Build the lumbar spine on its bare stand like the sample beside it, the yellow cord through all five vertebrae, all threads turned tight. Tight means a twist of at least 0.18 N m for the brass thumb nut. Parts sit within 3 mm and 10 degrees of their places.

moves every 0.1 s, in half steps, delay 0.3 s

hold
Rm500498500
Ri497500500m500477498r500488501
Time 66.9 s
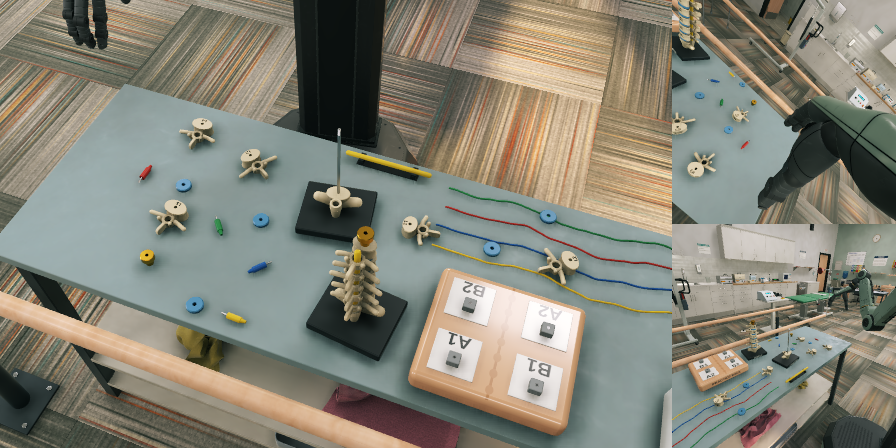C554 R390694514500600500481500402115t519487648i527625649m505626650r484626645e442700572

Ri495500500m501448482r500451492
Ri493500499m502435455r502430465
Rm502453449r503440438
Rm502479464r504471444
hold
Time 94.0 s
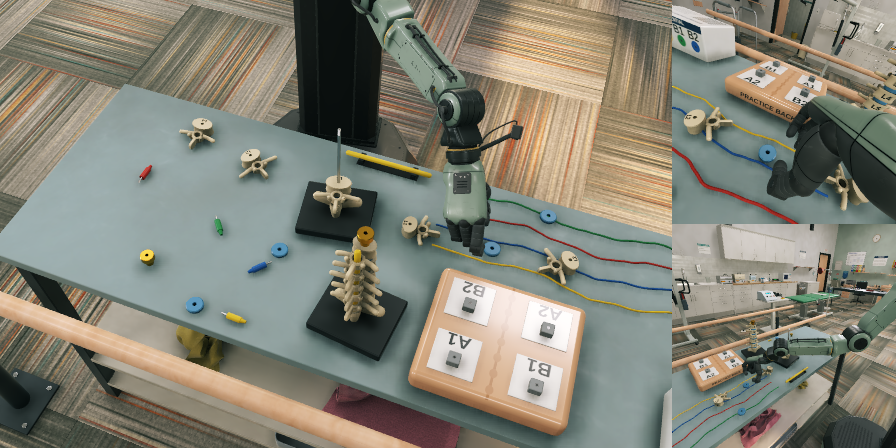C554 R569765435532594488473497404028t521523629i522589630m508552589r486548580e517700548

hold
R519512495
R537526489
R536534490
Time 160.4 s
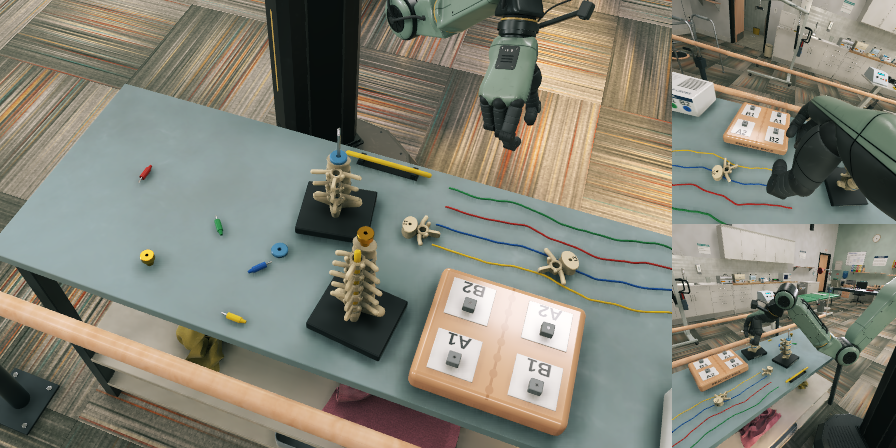C554 R580703446528594480449496414027t522524629i522589630m508552590r486548580e540708539

B508501546
R498500499 B507501540
B506500535
B505500529
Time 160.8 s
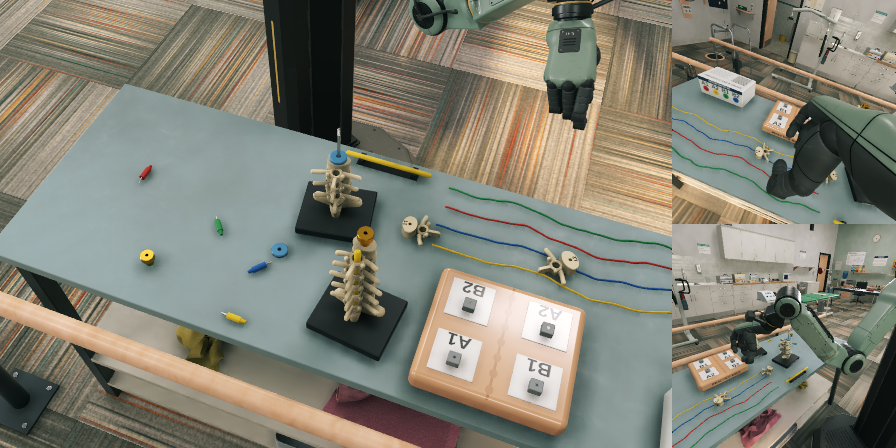C554 R608703459531594485465496407027t522524629i522589630m508552590r486548580e552708544

B504500524
B503500518
R497500498 B502500511
hold
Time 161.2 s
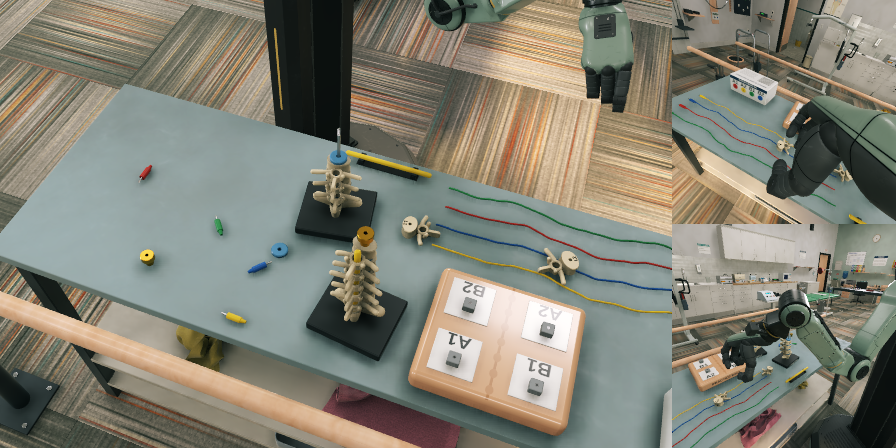C554 R625703469532594488475496403027t522524629i522589630m508552590r486548580e560708548

hold
R497502498500502500500t500501500
R490512484500512500500i500499500
R482524468500524497500t500504499i500497499m500500498r500500498
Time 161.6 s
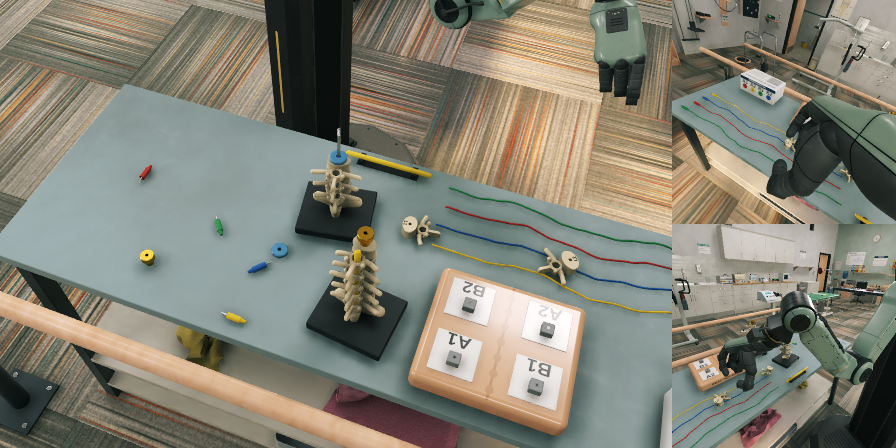C554 R630703473533594489479496402027t522524629i522589630m508552590r486548580e562708549

R479530458500532497500t500501500i500499500m499500500r500500501
R476534456498534499500r500500501
R476532456498534499500m500500501r500500501
R476534456498534499500t500499500
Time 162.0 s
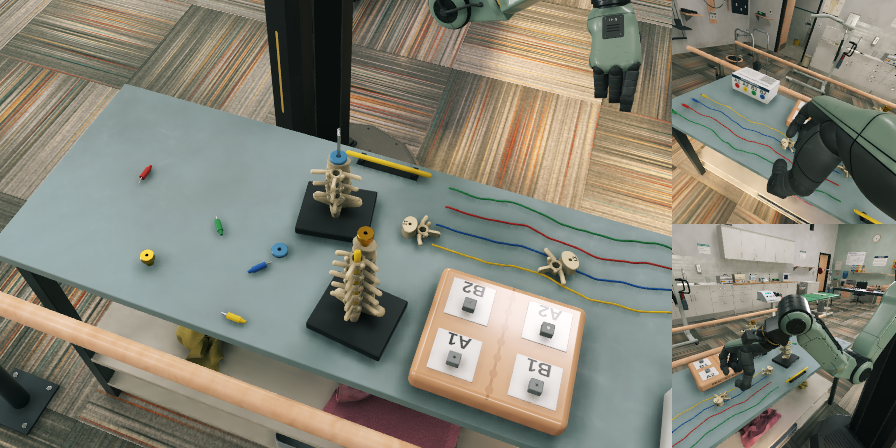C554 R627705469533594486470497405026t522525629i522588630m508552589r486548579e562708549

R476534456497534498500
R476534456497532498500
R475532455498532499500
R476534453498534499500
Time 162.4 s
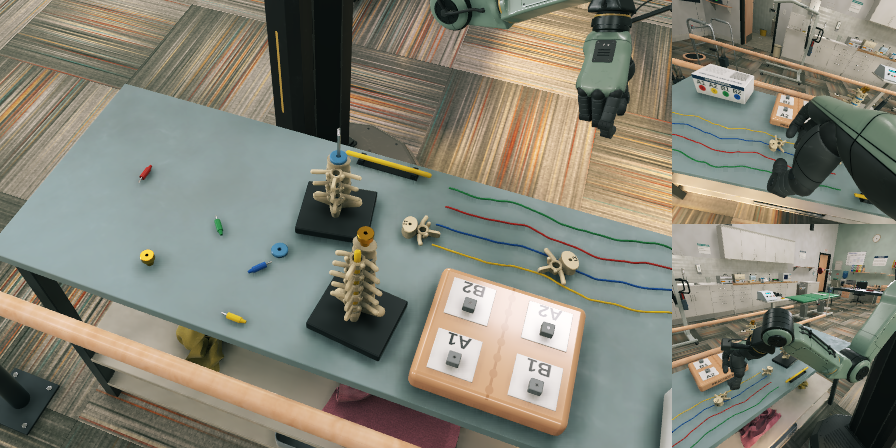C554 R622713459529593478446497416025t522526629i522588630m508552589r486548580e562707546

R478534454497534498500
R478532457497534498500
R478532457497532500500
R478530457497532500500
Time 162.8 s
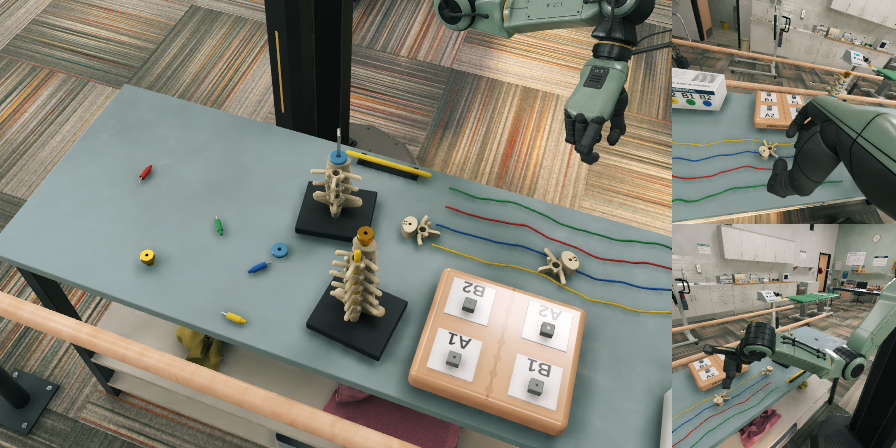C554 R617721448524592470427497432025t522525629i522588630m508552589r486548580e564704542

R478530457498534499500
R479530458498534499500
R481528460498530499500
R483524464497528500500
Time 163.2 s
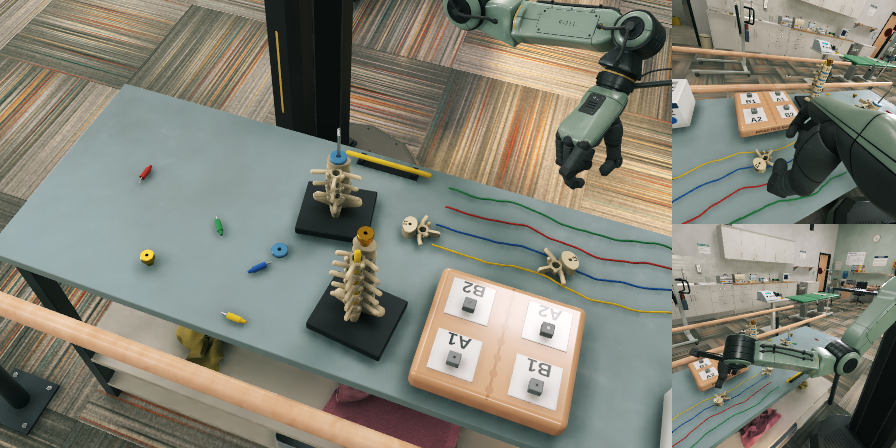C554 R611728438516591463412496453025t522525629i522588630m508552589r486548580e567699535

R489514479497518500500
hold
hold
hold
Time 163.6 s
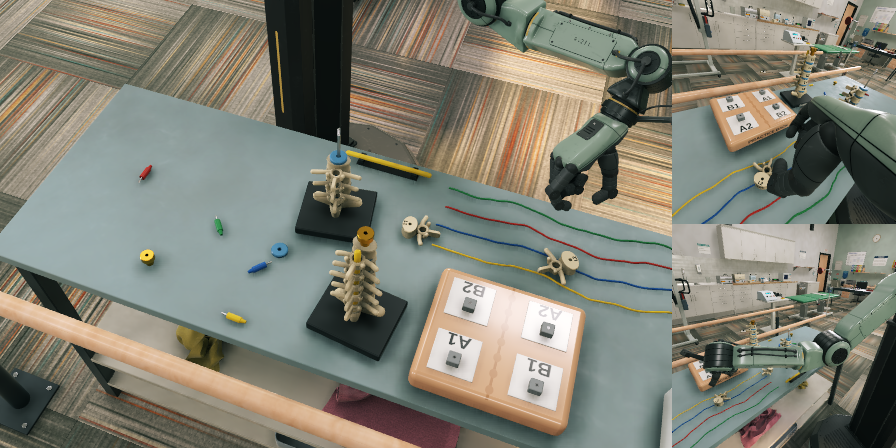C554 R607734429507591458403496476025t522525629i522588630m508552589r486548580e572689526

hold
hold
hold
R502500501
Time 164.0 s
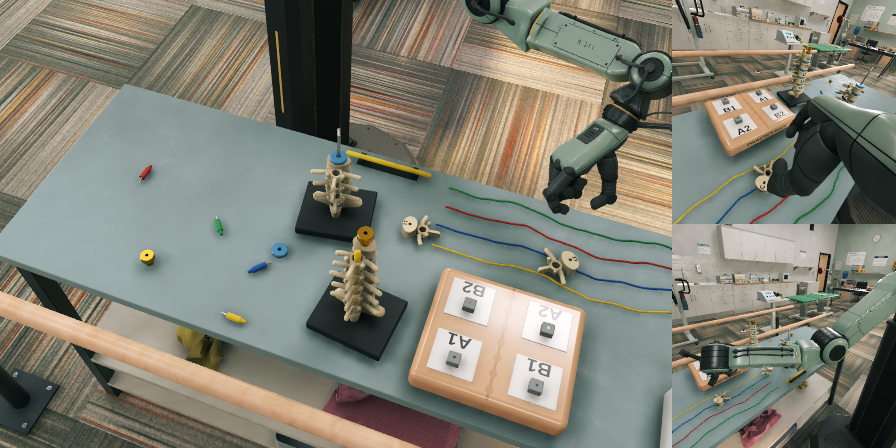C554 R606735428506590458402496478025t522525629i522588630m508552589r486548580e573688525

hold
hold
hold
R500504500
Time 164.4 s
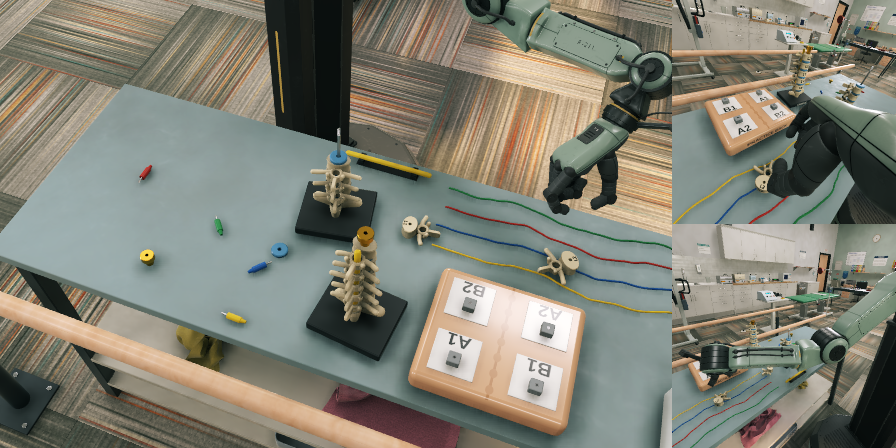C554 R606735428506590458402496478025t522525629i522588630m508552589r486548580e573688525

R500514500e498514499
R500530500e498532499
R500544500e498542499
R501552498e500542500
R500550500e500542500
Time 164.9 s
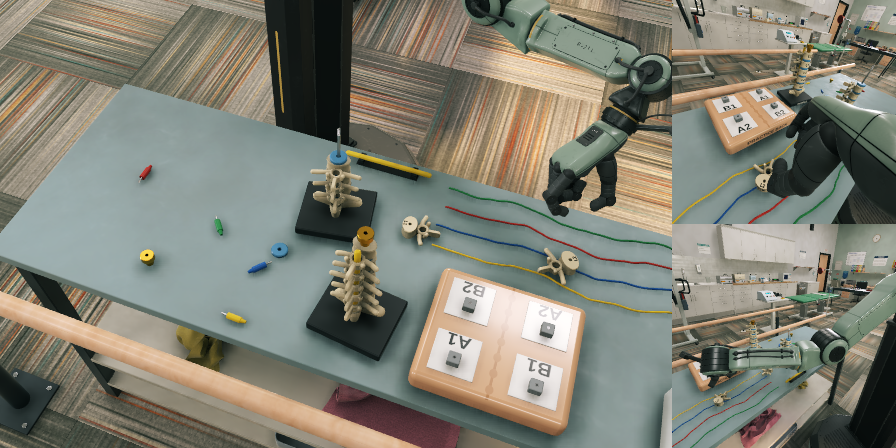C554 R606737428506590458403496478025t522525629i522588630m508552589r486548580e573688525

R500540500e500542500
R500538500e500542500
R500540500e500542500
R500540500e500542500
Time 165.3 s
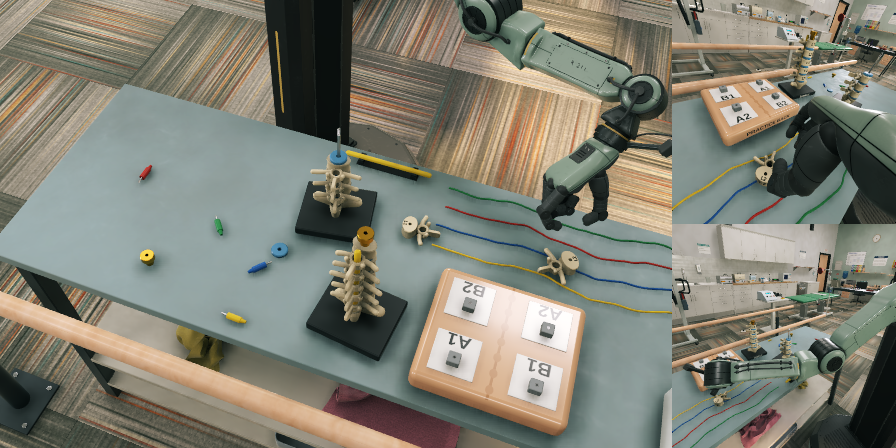C554 R607748428506590458402496478025t522525629i522588630m508552589r486548580e573698525

R500538500e500542500
R500528500e500542500
R500512500
R500502500
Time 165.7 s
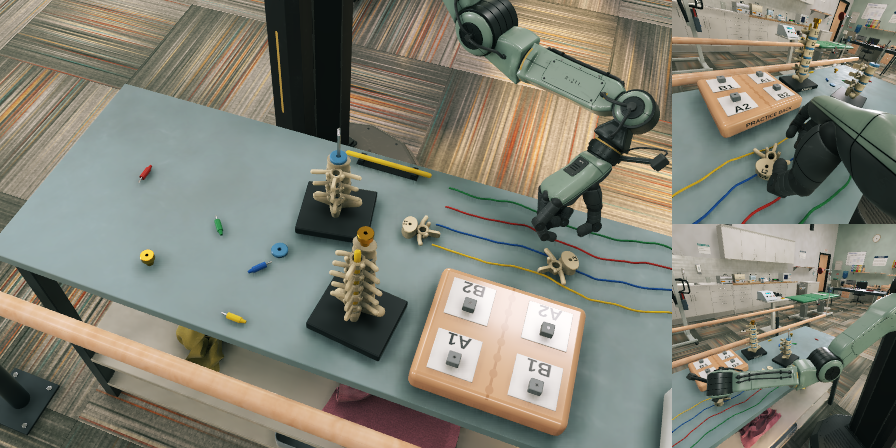C554 R607757428506590458403496478025t522525629i522588630m508552589r486548580e573707525

hold
hold
hold
R503514480501498498500
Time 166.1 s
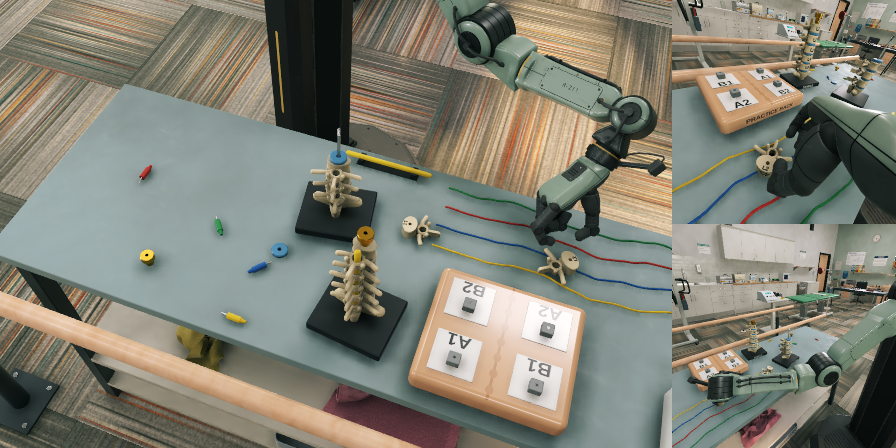C554 R607759428506590458402496478025t522525629i522588630m508552589r486548580e573712525

R505528461503496500500
R504536462502496501500
R503538477500496500500
R502532491
R501524498
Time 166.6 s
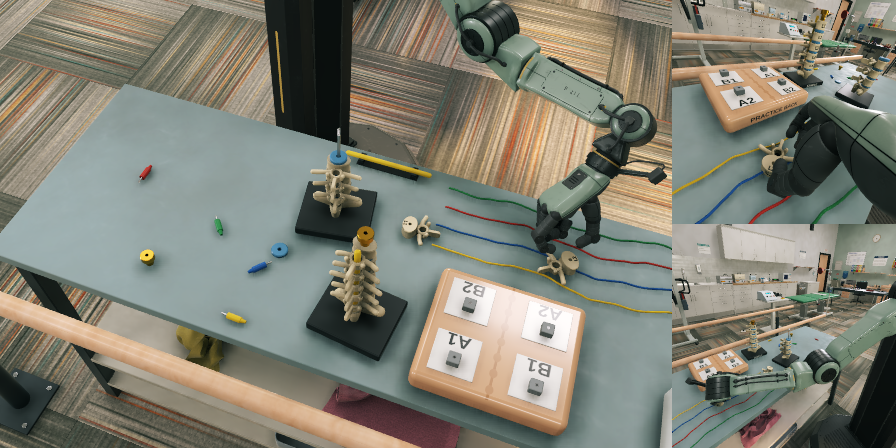C554 R607763424507591459403497477025t522525629i522588630m508552589r486548580e575708522

R499518502
hold
hold
Rt499500502i500498500
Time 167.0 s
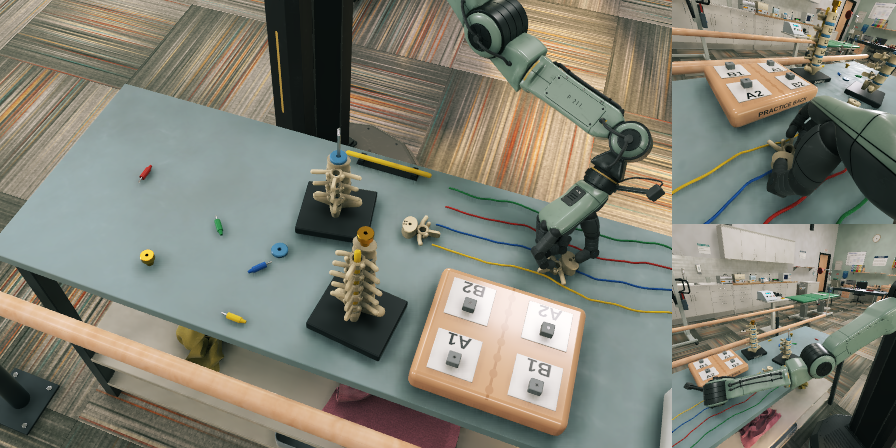C554 R608768420508591458403497475025t523526627i522588630m508552589r486548580e576703518

Rt499503502i500495500
R497514500t499503502
Ri500495500
Rt499502501i501495500
